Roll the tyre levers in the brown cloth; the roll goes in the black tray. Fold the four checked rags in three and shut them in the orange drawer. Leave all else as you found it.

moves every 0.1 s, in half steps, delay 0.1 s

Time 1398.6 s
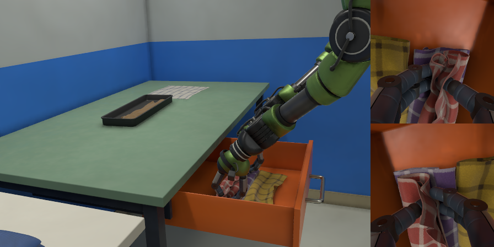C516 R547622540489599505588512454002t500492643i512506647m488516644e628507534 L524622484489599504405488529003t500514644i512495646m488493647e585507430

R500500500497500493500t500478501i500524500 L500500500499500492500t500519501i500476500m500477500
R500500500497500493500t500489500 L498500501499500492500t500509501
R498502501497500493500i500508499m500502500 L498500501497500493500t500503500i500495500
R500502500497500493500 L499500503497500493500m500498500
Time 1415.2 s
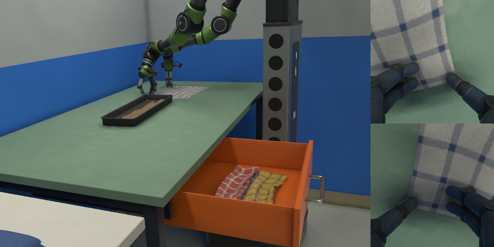C516 R472591796500600500495500400036t500473645i512526647m488526646e550506755 L444591737500600500431500428036t500527645i512474647m488474646e506500688

hold
R503504498 L501504497
R503506498
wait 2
Li500499500
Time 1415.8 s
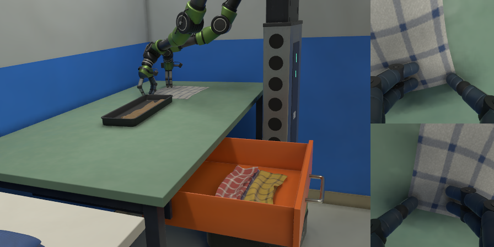C516 R472591796500600500495500400036t500473645i512526646m488526646e550506755 L443591737500600500431500428036t500527645i512474646m488474646e506500688

Lm500499501
Ri500501500m500501501
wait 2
Rt500505500i500496500m500496500 Lt500495500i500504500m500504500
L502504499
Rt500505500i500496500m500496500 Lt500495500i500504500m500504500
R503506498t500505500i500496500m500496500 L503506496t500495500i500505500m500504500
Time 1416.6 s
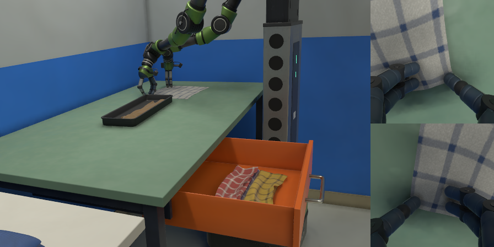C516 R472591796499600500495499400030t500477645i512524646m488524646e550506755 L443591737500600501431500428030t500523645i512476646m488476646e506500688

Rt500505500i500495500m500495500 L503506496t500495500m500504500
Rt500505500 L503504496t500495500i500505500m500504500
Rt500505500i500495500m500495500 Lt500495500m500504500
Rt500505500i500495500m500495500 Lt500495500i500505500m500504500
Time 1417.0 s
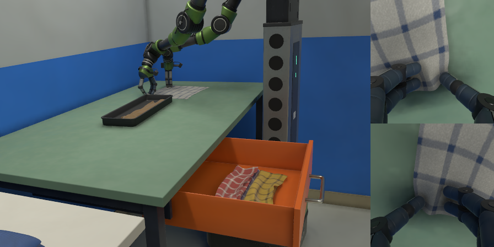C516 R472591795499600499495499400023t500482645i512522647m488522647e549506755 L444591737500600501431501428023t500517645i512477647m488478646e505500688

Rt500505500i500495500m500495500 L502506495t500495500i500505500m500505500
Rt500505500i500494500m500494500 Lt500495500i500501500m500501500
Rt500505500i500499500m500499500 Lt500495500m500499500
Rt500505500 L501506493t500495500
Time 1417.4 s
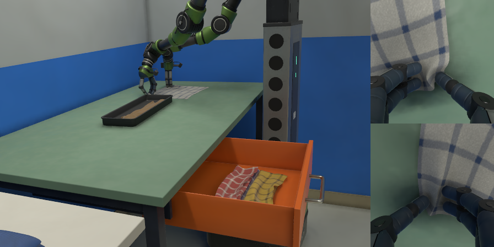C516 R472591795499600499495499400015t500488646i512521647m488521647e549506755 L444591738500600501431501428016t500511646i512478647m488478647e506500689

R505506502t500505500 L502504495t500495500
Rt500505500 L502504495t500495500
Rt500505500 Lt500495500i500501500
Rt500505500 L502506495
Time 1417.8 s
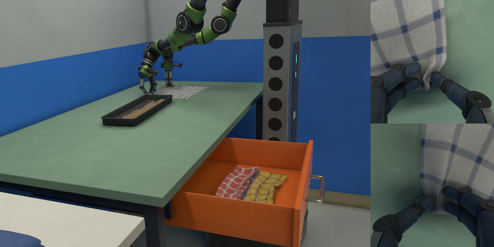C516 R472591795499600499495499400010t500494646i512522647m488522647e549506755 L444591737500600501431501428011t500505646i512477647m488477647e506500688

Rt500506497i500493498m500493498 Lt500493496i500508498m500507498
Rt500513493i500486496m500486496 Lt500487492i500514496m500513496
R504506500t500517489i500481494m500481494 L502504495t500483489i500518494m500517494
R504506500m500485495 Lt500488493m500513496
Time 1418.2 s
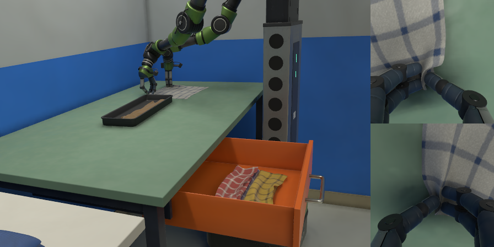C516 R472591795499600499495499400000t500502643i512520646m488517646e550506755 L444591738500600501431501428000t500497642i512478646m488482645e506500688

R505506502 Lt500489493
L502504495
hold
L502506495
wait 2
R505508502
hold
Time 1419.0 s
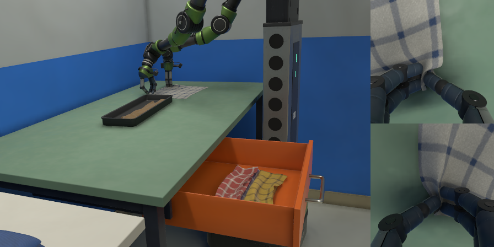C516 R472591795499600499495499400000t500502642i512518646m488517645e549506755 L444591737500600501431501428000t500497642i512480646m488482645e505500689

L502506495
R504506500 L503506496
hold
R506506499
hold
R506506499 L504504495
hold
R505508497 L505506497
hold
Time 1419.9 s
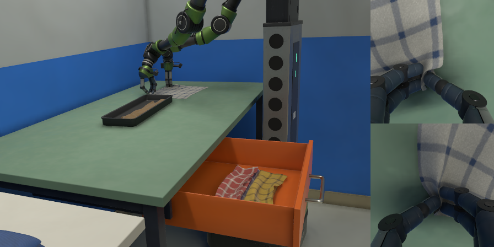C516 R472591795499600499495499400000t500502642i512517646m488516645e549506755 L444591738500600501431500428000t500497642i512480646m488482645e506500689

R505506497
hold
R505506497 L503504498
R505508497
L505506497
hold
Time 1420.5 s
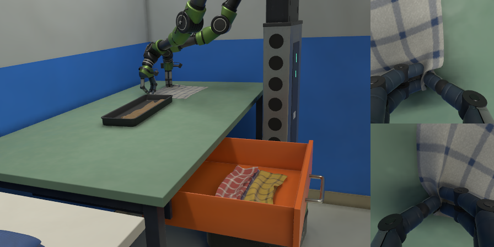C516 R472591795499600500495500400000t500502642i512516645m488516645e549506755 L444591738500600500431500428000t500498642i512481645m488482645e505499689

hold
R505504497t500513492 L505502497
R506498494 L505496497
R507486492500500500500 L508484498502500499500
R507474492499500503500 L510472497504500500500
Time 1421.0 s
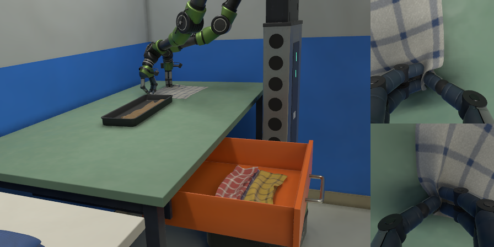C516 R472591794500600499495499400000t500502642i512516646m488516645e550506754 L444591738500600500431500428000t500498642i512481645m488482645e506500689

R505458493498498508500 L511458496509500504500
R507450492496498514500 L512452493511500508500
R508450493497498515500 L512450493514500508500
R506456494497500515500 L510456494514500508500
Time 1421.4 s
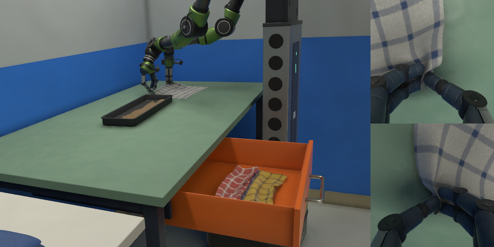C516 R473585793495600498496498400000t500502642i512516646m488516645e555509753 L446585738498600505431502428000t500498642i512482645m488482646e510505683

R504466495498500513500 L509466495511500508500
R503478496498500508500 L505478497
L503488498
R502494499
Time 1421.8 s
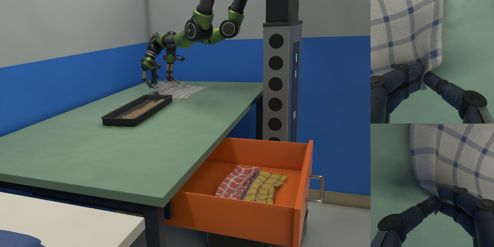C516 R473580792488599497496496400000t500502642i512515646m488515645e561512752 L447579738494599511431504428000t500498642i512482645m488482646e515509677

hold
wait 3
R501492497499500503500 L502492499503498501500
R501486497500500504500 L503486498504498503500
R503472496500500509500 L504472495506500506500
